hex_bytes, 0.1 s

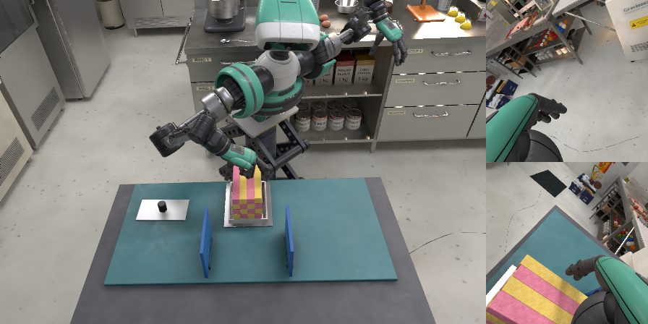R -30 792 828, 3 100 -1, 100 -3 -2, 96, tips 15 -11 123, 24 104 125, 6 106 125, -10 40 59, -22 40 53. L 508 683 1340, 0 100 0, -66 0 75, 96, tips 15 12 123, 21 -106 124, 4 -106 125, -13 -107 122, -28 -104 102. Base. Camera 933, -3 66 75, 100 5 0

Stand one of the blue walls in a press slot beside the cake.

8018027EC80080080000080080080080080080080080080080081582080480C820800800800800800800000800800800800800800800800800800800800800800800800800800
